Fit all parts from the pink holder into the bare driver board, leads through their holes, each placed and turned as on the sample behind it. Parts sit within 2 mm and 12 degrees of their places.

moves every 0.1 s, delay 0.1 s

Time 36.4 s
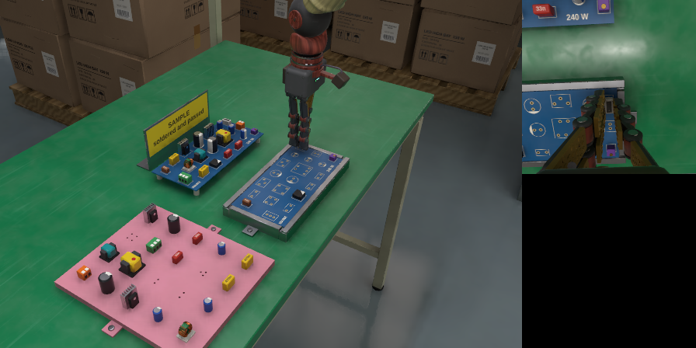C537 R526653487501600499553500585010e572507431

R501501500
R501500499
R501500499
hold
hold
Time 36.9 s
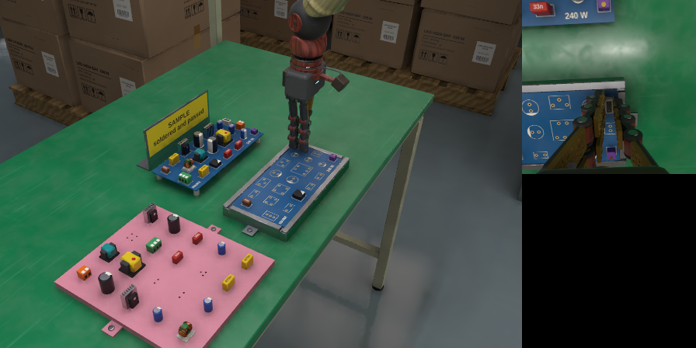C537 R526654487501600500553500585010e572508431

R501498499500500500506
hold
hold
hold
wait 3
R501496500
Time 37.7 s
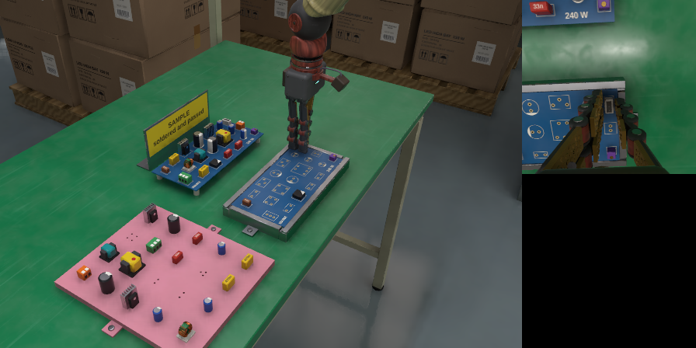C537 R526654487501600499553500585016e572508431

R501493500
R501490500
R500487497500501500503
R493481488500505500500
R485477477500511500500
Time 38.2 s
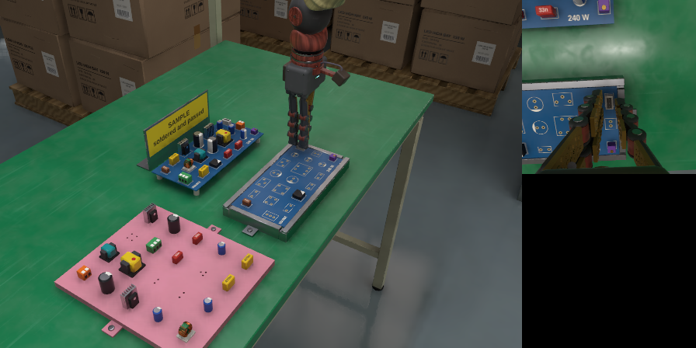C537 R526650486501600499554500584016e573506430

R475481462500519500500
R468489452500526500500
R464495447500531500500
R463497448499533500500
R464498449499534500500
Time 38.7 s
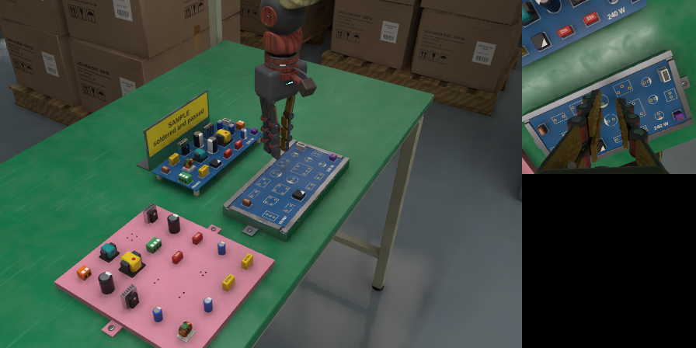C537 R510644464501600500584499554019e565498418

R465498449499534500500
R465498448500534501500
R465498448500535501500
R465499448500535501500
R465500449499534501500
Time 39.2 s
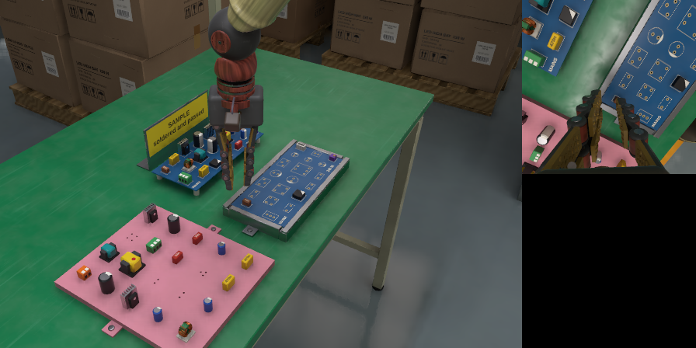C537 R490644437502600500600499494019e553497402

R468503454499531501500
R473507460499526500500
R480513469500520500500
R487516479500513501500
R495514490500507501500
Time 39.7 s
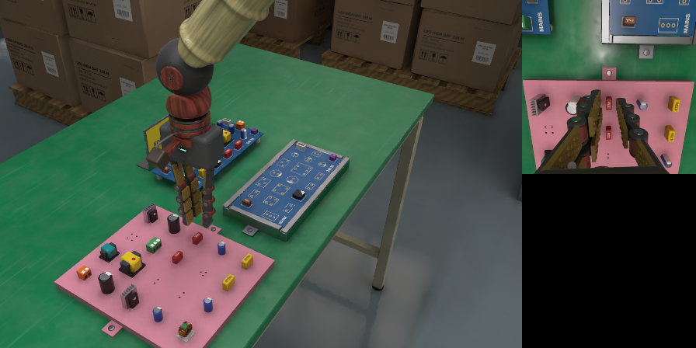C537 R475649416502600500586498450019e544504389

R500508498
R501502501
hold
hold
hold
hold
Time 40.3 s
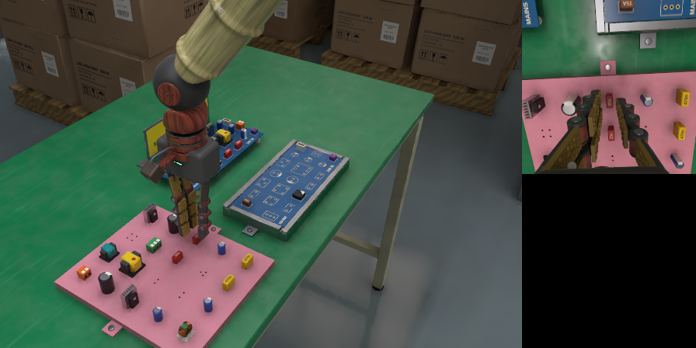C537 R474653415501600500584499446019e542508388

R502498500
R503498501
hold
hold
hold
R501503500
